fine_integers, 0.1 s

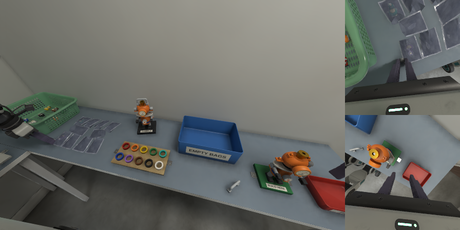R 421 -451 178, 0 0 -100, 40 -92 0, 51. L 381 752 16, 23 -6 -97, -24 -97 0, 17. Base. Head 13 40. Camera 153 19 529, 75 17 -64, 23 -97 0
42093,-45065,17764,-30732,-6345,-12,5081,38101,75174,1637,30644,-3777,3742,1739,0,0,0,2296,6995

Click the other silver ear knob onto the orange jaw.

42095,-45063,17764,-30731,-6346,-12,5081,38012,74895,3437,30653,-3770,3737,739,-1,-1,1,2298,6994
